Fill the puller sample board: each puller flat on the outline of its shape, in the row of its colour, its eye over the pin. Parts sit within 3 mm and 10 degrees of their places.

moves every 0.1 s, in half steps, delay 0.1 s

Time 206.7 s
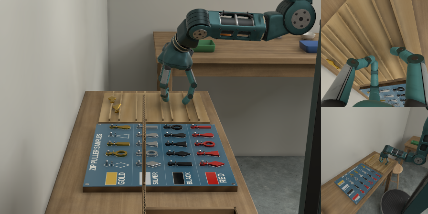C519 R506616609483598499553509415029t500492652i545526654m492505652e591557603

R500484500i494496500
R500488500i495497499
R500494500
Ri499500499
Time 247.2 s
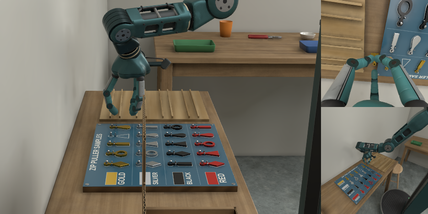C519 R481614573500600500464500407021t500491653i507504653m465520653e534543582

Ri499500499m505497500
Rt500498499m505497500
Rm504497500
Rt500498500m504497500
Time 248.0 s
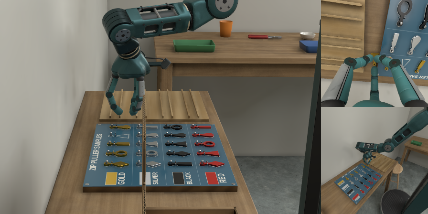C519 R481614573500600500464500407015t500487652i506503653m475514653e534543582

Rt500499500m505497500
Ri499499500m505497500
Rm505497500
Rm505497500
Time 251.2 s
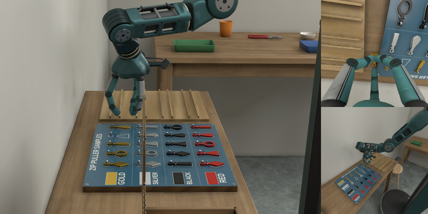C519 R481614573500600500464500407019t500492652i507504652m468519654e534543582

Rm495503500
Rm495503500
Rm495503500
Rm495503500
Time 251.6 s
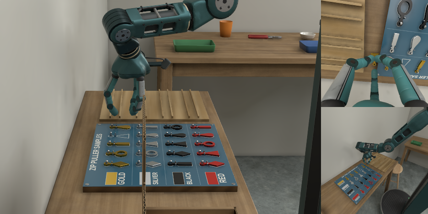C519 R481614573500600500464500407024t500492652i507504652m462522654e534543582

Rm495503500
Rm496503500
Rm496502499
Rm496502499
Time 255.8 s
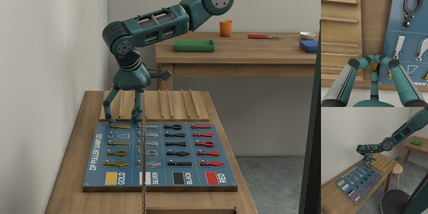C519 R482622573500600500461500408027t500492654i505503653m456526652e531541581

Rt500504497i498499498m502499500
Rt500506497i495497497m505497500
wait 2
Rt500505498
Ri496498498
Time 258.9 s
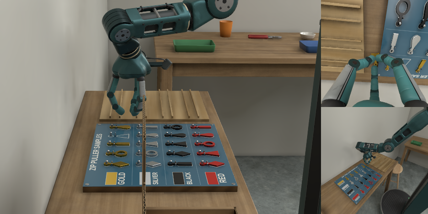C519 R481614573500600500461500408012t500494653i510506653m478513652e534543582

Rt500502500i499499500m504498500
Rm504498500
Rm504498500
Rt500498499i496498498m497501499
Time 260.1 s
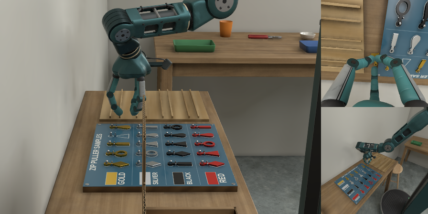C519 R481614573500600500461500408017t500493652i508505652m471517654e534543582

Rm496502500
Rm495503500
Rm495503500
Rm495503500
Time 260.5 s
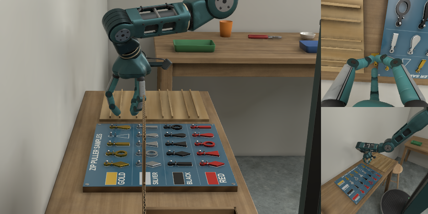C519 R481614573500600500461500408021t500493652i508505652m466520654e534543582

R500502500m495503500
R503510501500498500500m495503500
R504518500m495503500
R505522502500496500500m495503500
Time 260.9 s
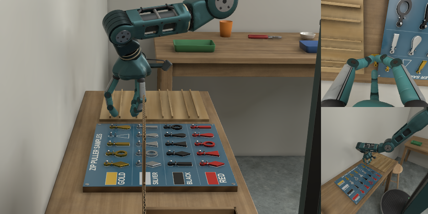C519 R482617573500600500462500408025t500493652i508505652m460523654e534543582

R503522501m495503500
R503522501m496502499
R500518500m496502499
R500514500m496502499
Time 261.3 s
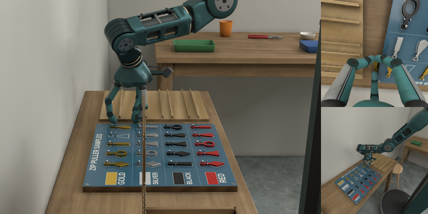C519 R482621573500600500463500407029t500493652i508505652m455526654e534543581

R500508500m495503499
Rm494503499
R500504500i498499499m494503499
hold
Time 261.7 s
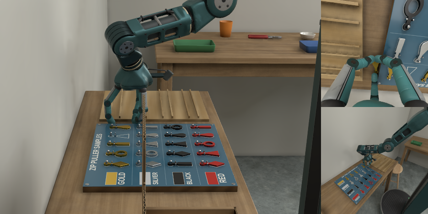C519 R482622574500600500463500407033t500493652i507504652m449529652e533542581

R499502498m499501500
Rt500502501i499499501m504498501
Rt500503501i497498501m505497501
R497502499t500503500m505497500
R497502497m504498500
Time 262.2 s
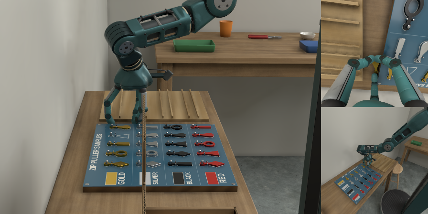C519 R482622574500600500463500407031t500493654i507504653m451528653e533542581

R497502497m504498500
R497502497m504498500
Ri498499499m504498500
Rm504498500
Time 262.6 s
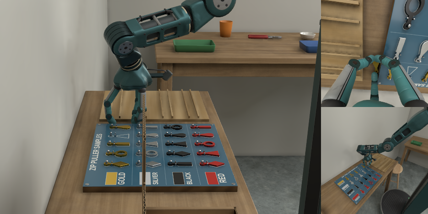C519 R482622574500600500463500407028t500493654i506504654m455526653e532542581

Rm504498500
Rt500502499m504497500
Rt500505497i495497497
Ri494497496m505497499
Rt500505497
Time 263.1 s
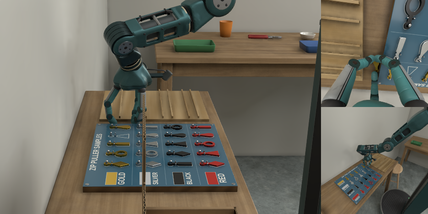C519 R482622574500600500463500407026t500493653i506504654m457525653e532542581

hold
Ri495497497
R499502498500502500500t500504498
R498502501500504500500
R499500503501508502500t500503498
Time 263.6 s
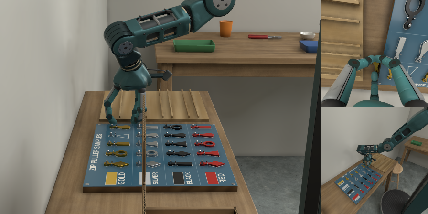C519 R482622574500600500463500407026t500493653i507504653m457525652e532542581

R500500504501510502500i495497497
R498500505500510500500i495497497
R499500507500508500500t500503498
R500500504500506500500i495497497
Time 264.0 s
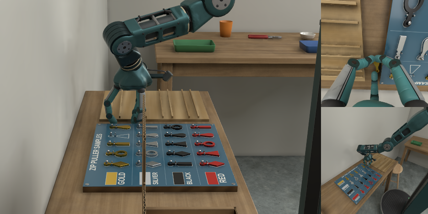C519 R482622575500600500456500410026t500493653i507504653m457525652e532542582

R502500504500504500500
Ri496497497
hold
hold
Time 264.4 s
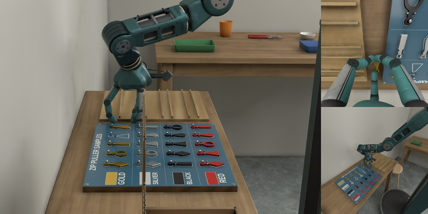C519 R482622575499600500454500411026t500493652i507504653m457525652e532542582

Rt500498499i501501499m496502500
Ri500500499m494504500
Rt500499499i500500499
Rt500501500m498501500
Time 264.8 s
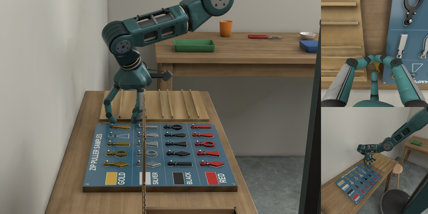C519 R482622575499600500454500411031t500491651i508505652m454527652e532542582

Ri499499499
hold
Rt500501500
hold
Rt500502499i498499499
hold
Rt500502500
Rt500501500
hold
R500494500
R500484500
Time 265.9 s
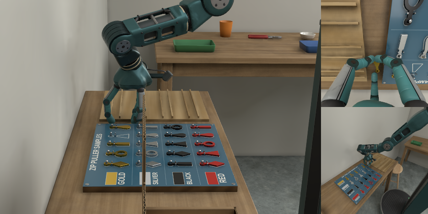C519 R482622575499600500454500411031t500492652i508504652m453527652e532542582

R500472500
R497462499500498500500
R487466499499486498500
R475476498499472498500
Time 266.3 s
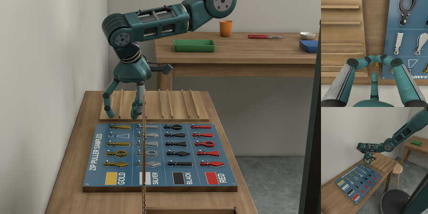C519 R481616575499600500456500410031t500492652i508504652m453527652e533543583

R468486497499460498500
R470494496499452498500
R474498496500446500500
R478500494498444501500
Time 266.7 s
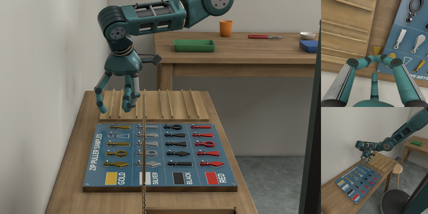C519 R475613575501600499486500401031t500492652i508504652m453527652e532542581

R482500495498442501500
R485500496501442502500
R488500497501446502500
R489500496501452502500
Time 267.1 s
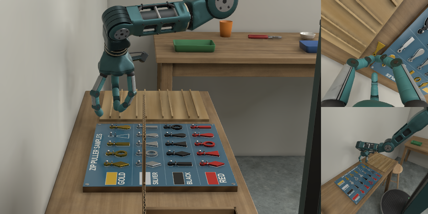C519 R471613573501600500529499404031t500492652i508504652m453527652e536545582

R491500495499458503500
R495502498501466502500
R496506500500478500500
R497508499500488500500
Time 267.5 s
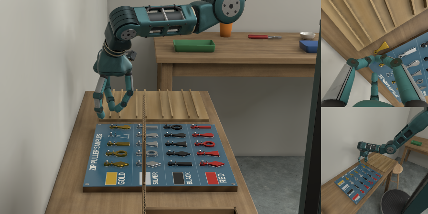C519 R469613573501600501555500417031t500492652i508504652m453527652e539547584

R499506498498494501500
hold
hold
hold
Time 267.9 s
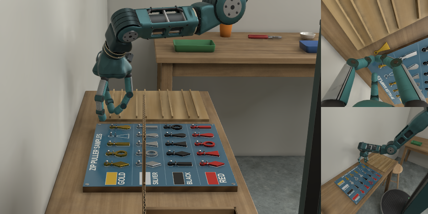C519 R469614573501600500559499419031t500492652i508504652m453527652e539547584

Ri508505499m515492500
Ri509505500m508496504
Ri510506501m508496504
Ri513507502m508495503
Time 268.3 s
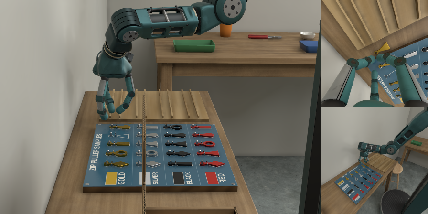C519 R469614573500600500558499419030t500493652i516509651m461522655e539547584

Ri513508502m512493501
Ri513508502m513492500
Ri513508501m514492499
Ri513508500m514492498
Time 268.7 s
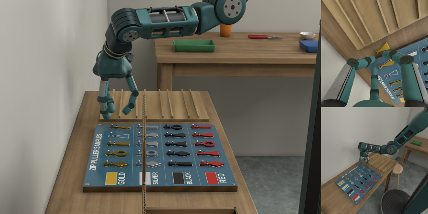C519 R469614573500600500558499419031t500493652i531518654m476514656e539547584

Ri513507499m514492497
Ri511507499m514492496
hold
hold
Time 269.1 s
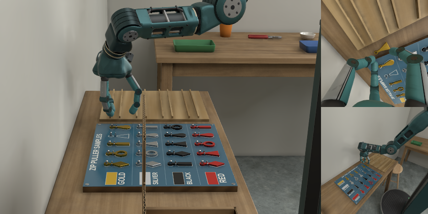C519 R469614573500600500558499419029t500493652i545526653m491505653e539547584

R498508501500502500500
R499518503
R499522503501504502500
R499522503
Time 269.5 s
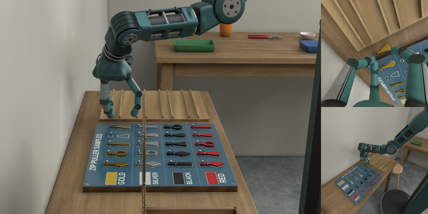C519 R469617573500600500557500418030t500493652i546527653m492505653e539547584

R500522500
R500520500
R500514500
R500510500
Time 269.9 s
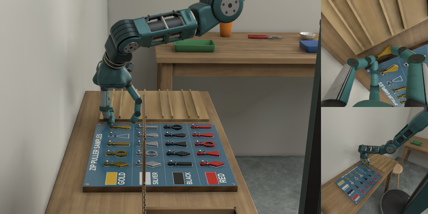C519 R469622573500600500557500417030t500493652i546527653m493504652e538546583

Rm503498498
Rm504497497
R502504499502500499500m505497496
Rm504498498
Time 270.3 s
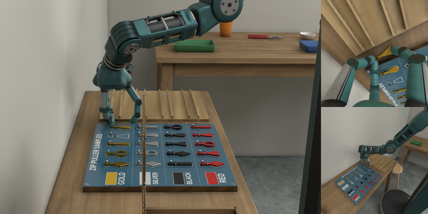C519 R469622573500600500556500417029t500492652i546527653m494504651e537546583

Rm502499499
Rt500501500i498499499m500500501
R502502499t500503501i496498500m503499501
R504502498i496498500
Ri496497500
R504502498t500503499i496497500
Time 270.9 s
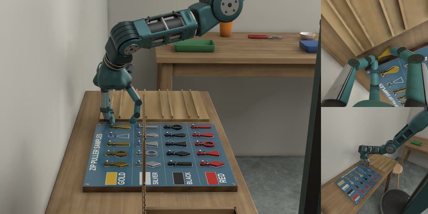C519 R469622573499600500556501417026t500493654i543525653m494504654e538546583

Ri496497500m502499499
R504502498i496497500
Rt500505497i497498499m505497497
Rt500506497i496498499m506496496
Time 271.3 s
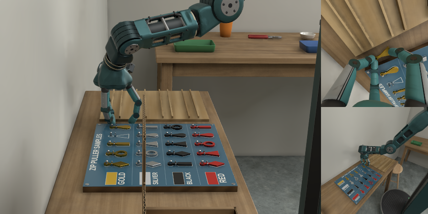C519 R469622573500600501556501417024t500493654i540523653m493504654e538546583

Rt500505497
hold
Rt500506497i496498500m507496496
Rt500509495i492496499m512493493
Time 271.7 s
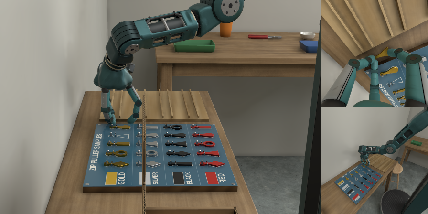C519 R469622573500600501556501417021t500493653i537521652m494504653e538546583

Rt500511494i491495498m513492492
hold
R502498499
R502488499m514492492
